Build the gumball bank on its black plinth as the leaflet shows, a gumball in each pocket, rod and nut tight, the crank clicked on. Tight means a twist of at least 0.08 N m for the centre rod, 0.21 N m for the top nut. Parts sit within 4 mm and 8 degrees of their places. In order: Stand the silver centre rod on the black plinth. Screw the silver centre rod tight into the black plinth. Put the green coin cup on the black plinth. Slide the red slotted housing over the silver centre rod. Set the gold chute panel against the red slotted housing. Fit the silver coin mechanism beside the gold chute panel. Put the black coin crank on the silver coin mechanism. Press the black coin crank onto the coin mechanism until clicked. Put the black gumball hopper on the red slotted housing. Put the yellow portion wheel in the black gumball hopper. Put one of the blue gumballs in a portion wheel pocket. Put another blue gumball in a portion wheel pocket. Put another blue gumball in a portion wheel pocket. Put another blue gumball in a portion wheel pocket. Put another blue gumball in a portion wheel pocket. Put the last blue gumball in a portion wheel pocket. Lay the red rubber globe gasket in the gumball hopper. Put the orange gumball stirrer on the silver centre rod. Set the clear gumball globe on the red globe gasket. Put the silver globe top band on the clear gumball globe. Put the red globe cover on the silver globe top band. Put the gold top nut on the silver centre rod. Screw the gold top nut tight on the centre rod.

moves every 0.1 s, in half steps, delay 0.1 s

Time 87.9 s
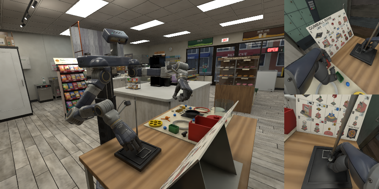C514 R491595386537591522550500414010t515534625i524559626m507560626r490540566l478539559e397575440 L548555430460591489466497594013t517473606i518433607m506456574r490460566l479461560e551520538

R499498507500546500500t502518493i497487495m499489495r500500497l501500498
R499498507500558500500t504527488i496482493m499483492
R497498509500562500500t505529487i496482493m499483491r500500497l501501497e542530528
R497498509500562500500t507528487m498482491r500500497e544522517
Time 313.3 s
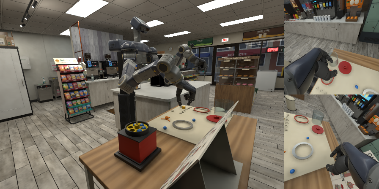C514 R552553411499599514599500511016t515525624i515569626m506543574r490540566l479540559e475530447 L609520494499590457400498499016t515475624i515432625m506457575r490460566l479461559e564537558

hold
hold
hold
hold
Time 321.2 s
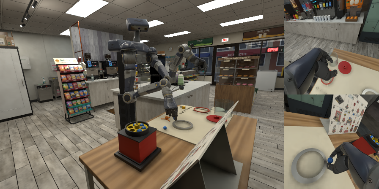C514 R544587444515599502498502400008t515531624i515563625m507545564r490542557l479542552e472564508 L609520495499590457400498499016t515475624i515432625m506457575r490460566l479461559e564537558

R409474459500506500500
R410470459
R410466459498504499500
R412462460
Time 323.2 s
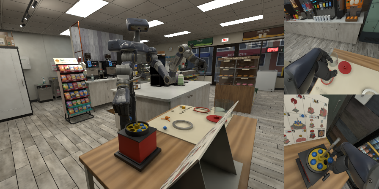C514 R483562387514599499488501401008t515531624i515563625m507545564r490542557l479542552e462555477 L609520494499590457400498499016t515475624i515432625m506457575r490460566l479461559e564537558

R499534502
R499520502498500499500
hold
R501504504
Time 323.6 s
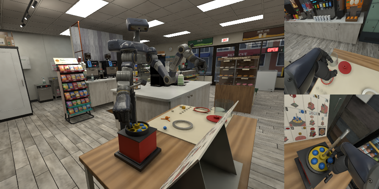C514 R483568387514599498488500401008t515530624i515562625m507545564r490542557l479542552e463557480 L609520495499590457400498499016t515475624i515432625m506457575r490460566l479461559e564537558

Rt501506499
hold
R501508504
R501510504
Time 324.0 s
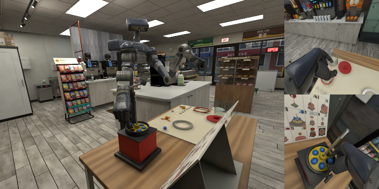C514 R483567387514599498488500401008t515530624i515562625m507545564r490542557l479542552e463557480 L609520495499590457400498499016t515475624i515432625m506457575r490460566l479461559e564537558

hold
hold
hold
Rt501503499i500497499
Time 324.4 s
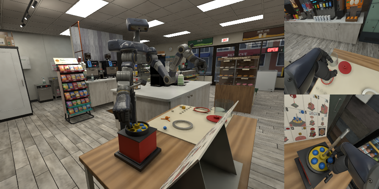C514 R483568387514599498488499401008t515531624i515563625m507545564r490542557l479542552e463557480 L609520495499590457400498499016t515475624i515432625m506457575r490460566l479461559e564537558

Rt500501500i500501500
Rt500498500i500502500
Rt500497500i500503500
Rt500496500i500503500
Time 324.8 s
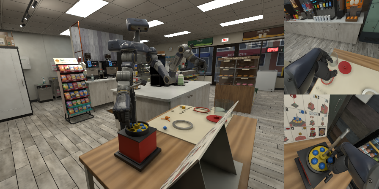C514 R483568387514599498488499401009t515530624i515564625m507545564r490542557l479542552e463557480 L609520495499590457400498499016t515475624i515432625m506457575r490460566l479461559e564537558

hold
Rt500495501i500504501
hold
R498500506t500494501i499505501
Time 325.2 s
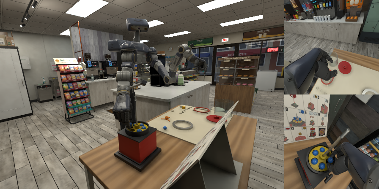C514 R483568387514599498488499401010t515530623i516565625m507545564r490542557l479542552e463557480 L609520495499590457400498499016t515475624i515432625m506457575r490460566l479461559e564537558

R496484505
R494468504t500495501
R494458504t500500501m500499503r500500502l500499502
R496466505i500499500m500499506l500498504
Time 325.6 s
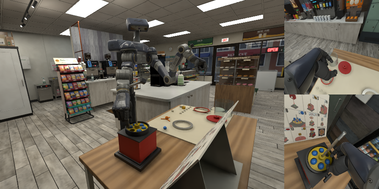C514 R482564387514599498488500401019t515523624i515569626m507545564r490542557l479541552e462555478 L609520494499590457400498499016t515475624i515432625m506457575r490460566l479461559e564537558

R499482504t500502500m500499507r500499506l500499503
R499494504m500498504l500500503
Rm499499503r500501503l500500503
Rm499500502r500500502l500500502
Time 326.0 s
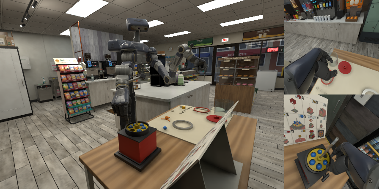C514 R482560388514599498488500401015t515525625i515568626m507542571r490541563l478540557e462555477 L609520495499590457400498499016t515475624i515432625m506457575r490460566l479461559e564537558

R499496515t500496500i500503500r500500502
R498492535502500501500m500501502r500499502l501500501
R499488561503500499500t500497500
R504486582505500498500r500499501e503518539
